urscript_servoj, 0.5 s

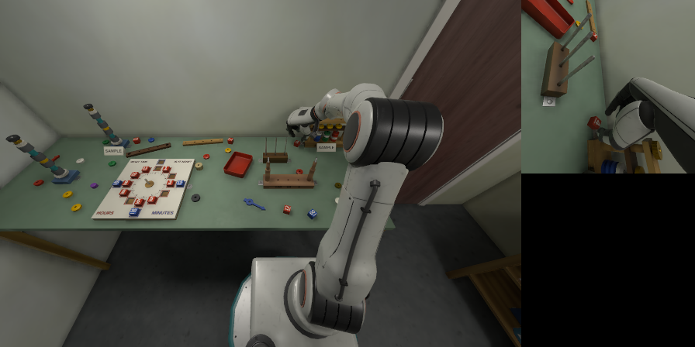R joints 11 23 94 33 43 -112, 742 -39 842, 27 -20 -94, 60 80 0, 19, tips 22 38 176, 22 95 178, 9 62 105, -14 57 94, -30 55 84. Torso joints 348. Base. Head 0 50. Camera 19 156 1410, 64 0 -77, 0 -100 0
servoj([0.1924, 0.4002, 1.6461, 0.5812, 0.7586, -1.9605])
rq_move(219)
set_thumb([0.022, 0.038, 0.176])
set_index([0.022, 0.095, 0.178])
set_middle([0.009, 0.062, 0.105])
set_ring([-0.014, 0.057, 0.094])
set_little([-0.030, 0.055, 0.084])
set_torso([0.348])
set_base([0.000, 0.000, 0.0000])
set_head([-0.0008, 0.8735])

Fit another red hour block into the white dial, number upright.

servoj([0.1930, 0.4422, 1.6708, 0.6625, 0.7051, -2.0282])
set_index([0.021, 0.095, 0.178])
set_middle([0.009, 0.062, 0.106])
set_head([0.0017, 0.8738])
